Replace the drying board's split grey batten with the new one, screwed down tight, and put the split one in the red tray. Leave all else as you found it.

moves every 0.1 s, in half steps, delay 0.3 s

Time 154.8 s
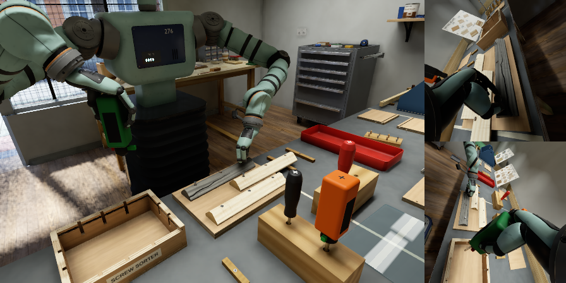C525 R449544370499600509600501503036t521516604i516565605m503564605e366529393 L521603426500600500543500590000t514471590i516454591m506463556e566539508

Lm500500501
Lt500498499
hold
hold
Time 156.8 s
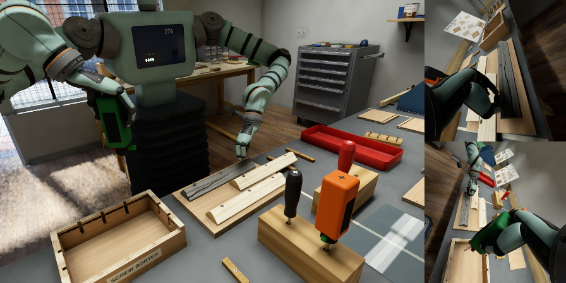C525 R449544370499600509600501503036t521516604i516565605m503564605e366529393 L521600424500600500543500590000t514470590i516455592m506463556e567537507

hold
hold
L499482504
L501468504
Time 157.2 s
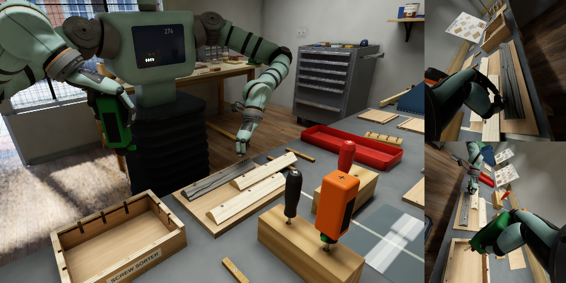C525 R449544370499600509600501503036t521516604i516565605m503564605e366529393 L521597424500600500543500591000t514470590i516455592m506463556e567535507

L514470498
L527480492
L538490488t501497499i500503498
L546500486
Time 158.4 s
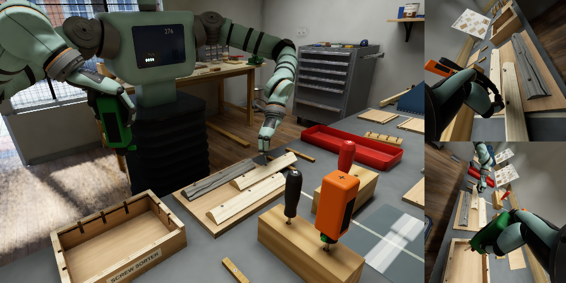C525 R449544370499600509600501503036t521516604i516565605m503564605e366529393 L537593418499600500543500590000t515469591i516456591m506463556e570529506

hold
hold
hold
hold
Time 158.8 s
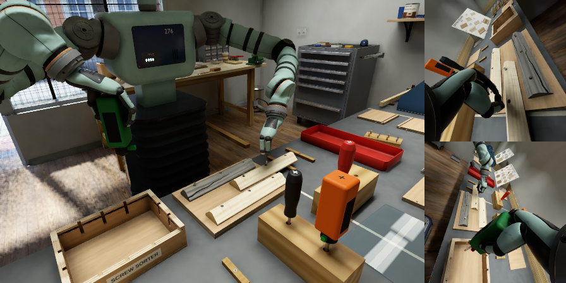C525 R449544370499600509600501503036t521516604i516565605m503564605e366529393 L538593418500600500543500590000t515469591i516457591m506463555e570529506

L499498503508500500500
L501498502516500499500
L500498500523500499500
L500498500531500499500
L500498500535500500500i500501500m500500501
L500500500538500501500i500502500
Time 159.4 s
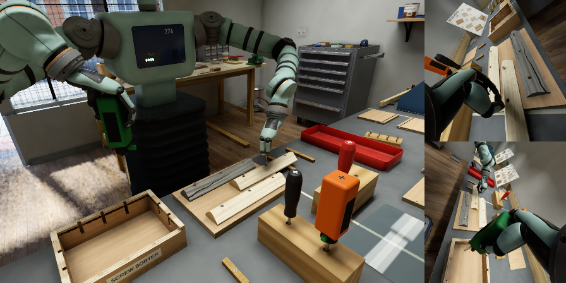C525 R449544370499600509600501503036t521516604i516565605m503564605e366529393 L538593418500600508543493590000t515469591i516457591m506463555e569528503

L500500500537500499500t500497498
L498498501535500500500
L498498501531500499500t500496498i500502499
L500498500525500499500i500503499
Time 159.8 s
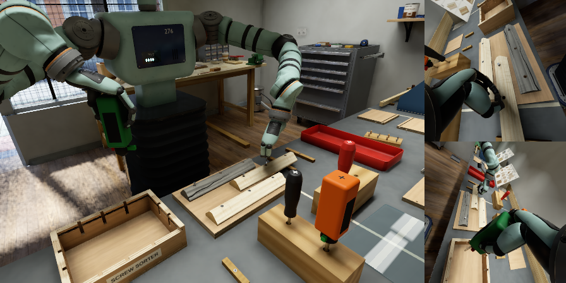C525 R449544370499600509600501503036t521516604i516565605m503564605e366529393 L538594419500594535543469585000t515469591i516457591m506463556e566524492

L501498502518500499500m500500499
L501498504513500500500
Lt500497499
hold
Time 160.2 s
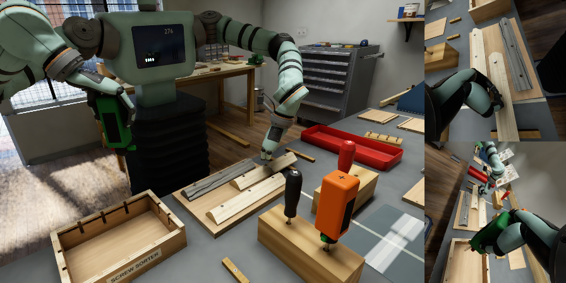C525 R448544370499600509600501503036t521516604i516565605m503564605e366529393 L538594419500584555542451576000t515467590i516458591m506463556e561523481

hold
L502496506497494499500
L504494507492488496500t499503502i499496502m500500501
L507492508490482495500t499514505i498482505m500500502
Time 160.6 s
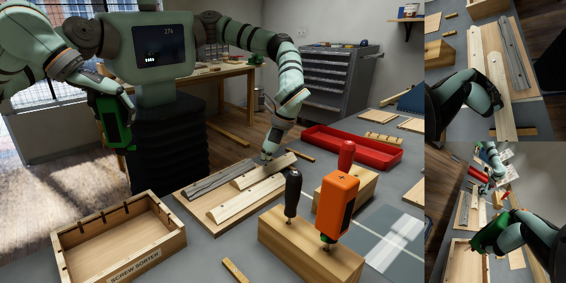C525 R449544370499600509600501503036t521516604i516565605m503564605e366529393 L538594419500581558543448574000t515467590i516458591m506463555e559523479

L507490510487476493500t498526505i497472504m500502504
L510490512484472490500t498524503i497473502m500502504
L510488512484470490500m499500505
L508488512485472492500
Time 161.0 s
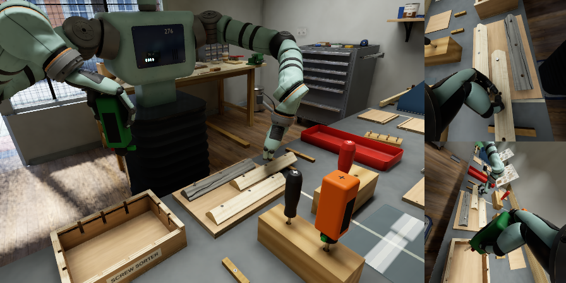C525 R448544370499600509600501503036t521516604i516565605m503564605e366529393 L539593420497585553532451581006t514474593i515448595m506463557e562521482

L508490512485472492500t500503500i500498500
L508490512484470490500m500500501
L510490512484470490500
L508490512484472490500
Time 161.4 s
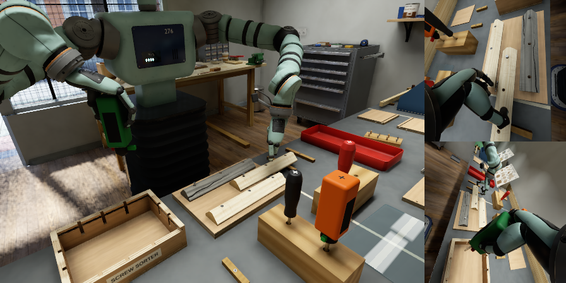C525 R449544370499600509600501503036t521516604i516565605m503564605e366529393 L541592422492591540507461592036t512494595i512427595m505463562e568517492

L508490512484472490500
Rt500524493i501482496 L508490512484470490500
L508490512485470492500
L508490512485470492500
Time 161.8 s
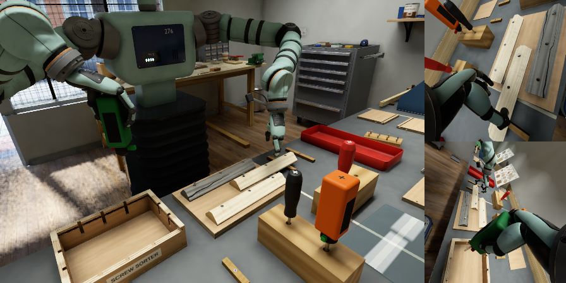C525 R449544370499600509600501503036t521516604i516565605m503564605e366529393 L543590423492596528486471595037t512495595i513427596m505464563e570515496

L508490512484470490500
L507490510484472490500
L505490511484474490500
L505492509487476491500
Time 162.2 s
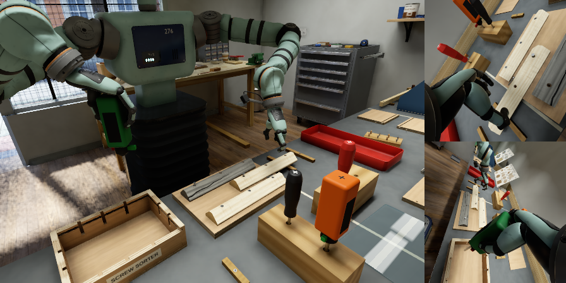C525 R449544370499600509600501503036t522516604i516565605m503564605e366529393 L545588425494599513460485590037t513495595i513427596m505464563e572516502

L504494507490480495500
L502494506492486496500
L502494506494490495500
hold
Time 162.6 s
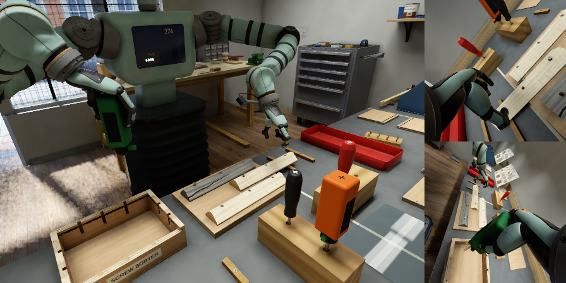C525 R449544370499600509600501503036t522516604i516565605m503564605e366529393 L546587426498600504445496583037t513495595i513427596m505464563e572518504

hold
hold
hold
hold
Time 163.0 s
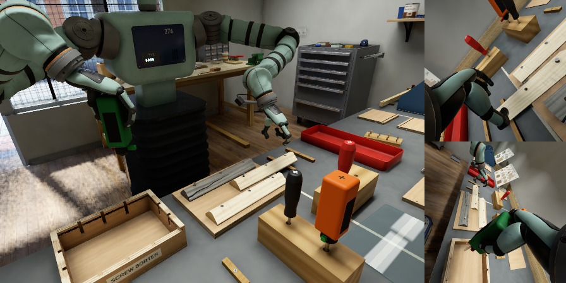C525 R449544370499600509600501503036t522516604i516565605m503564605e366529393 L547587426500600500440500580037t513495595i513427596m505464563e572519505

L499498503
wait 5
Li500499501
Lt501503504i501495505m500499509
Lt502509508i503490509m499491527
Lt502513508i504490508m498467540
Lt502511504i504493504m499450532
Lt499506501i503497501m500461517
Lt498503499i502497499m500476502
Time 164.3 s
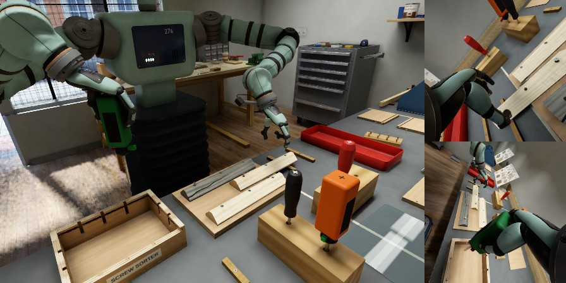C525 R449544370499600509600501503036t522516604i516565605m503564605e366529393 L547587426500600500440500580048t514501601i514418603m504461580e572519505

Lm500489500
hold
R501494504 L501500502t500494501i500501500m500503500
R512496513 L497510499t500490501i500506500m500512500
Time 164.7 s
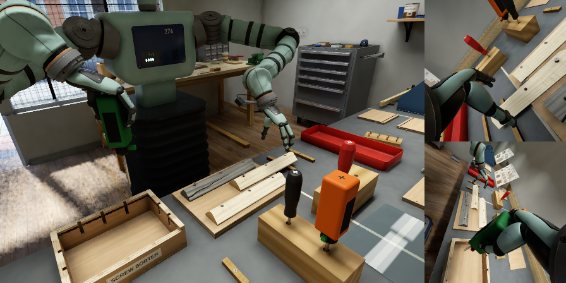C525 R449544370499600509600501503036t522516604i516565605m503564605e366529393 L547587426500600500440500580081t513510603i518413605m503414605e572519505

R528498523 L494524495t500491501i500510500
R546498534 L494534494498500501500t500493500i500508499m500505500e491520486
R562498546 L494538494498502501500t500494500i500501499m500504500
R573500553 L496532495t500497501i500499500m500501500
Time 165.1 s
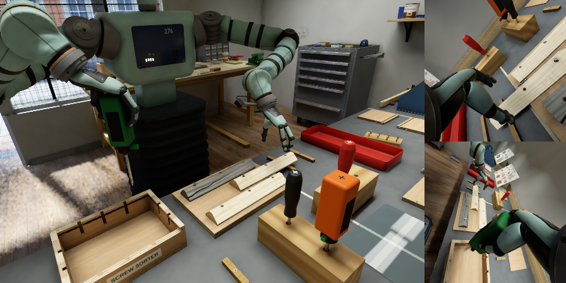C525 R452544373499600509600501503036t522516604i516565605m503564605e368529392 L546590425500600500440500580068t513502604i518421606m504421605e571521504

R578502555499500498500e564520482 L495522497t500489501i500505501m500505500
R573506555e567526488 L496508501t500497500i500502500m500501500
R569512554 L499500503t500491500i500506500m500502500
R558516547 Lt500504500i500499500m500499500
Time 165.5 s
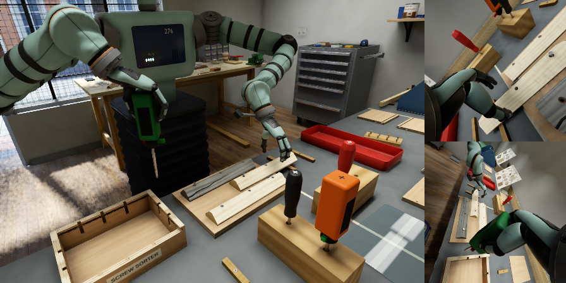C525 R465545381498600509600501503036t522516604i516565605m503564605e376530389 L545597424500600500441500581061t513497605i518423605m504424605e570525502

R545520538 Lt500504500i500499500
R532516528
R520510519
R509504510
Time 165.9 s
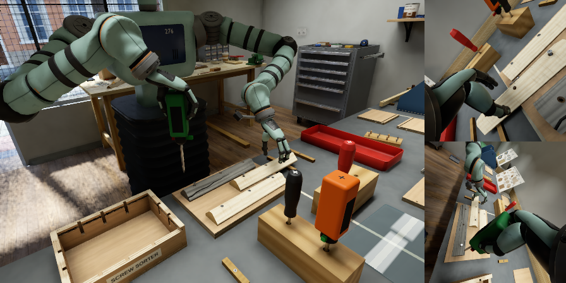C525 R479549391499600509600501503036t522516604i516565605m503564605e389535387 L545598424500600500441500581053t513492605i518427606m504426605e569526501

R502498506
hold
hold
hold
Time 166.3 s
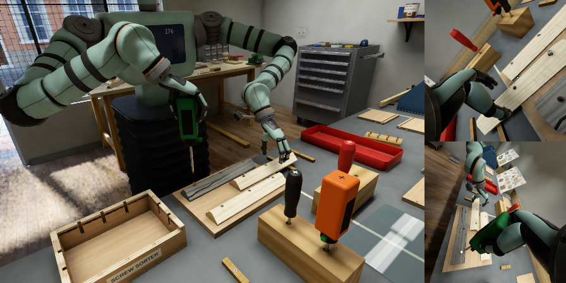C525 R483552395499600509600501503036t522516604i516565605m503564605e394537387 L545598424500600500441500581057t513496605i518426606m504425605e569526501

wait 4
R498508501
R498522501499500498500
R499524503
R499520503e500524513
R499510503t498524493
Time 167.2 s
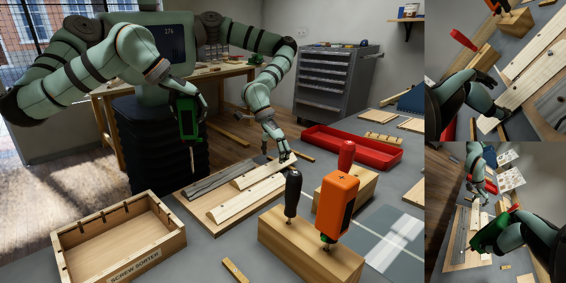C525 R483554394499600509600500503036t522516604i516565605m503564605e393540388 L545598424500600500441500581057t513496605i518426606m504425605e569526501

hold
hold
hold
R499498503
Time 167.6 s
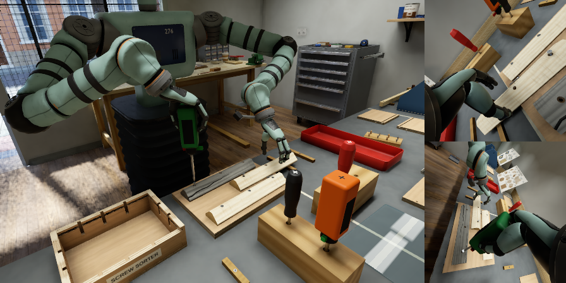C525 R483558394500600509600500503036t522516604i516565605m503564605e393543390 L545598424500600500441500581057t513496605i518426606m504425605e569526501

R499504503
R499508503
R499510503
R499510503
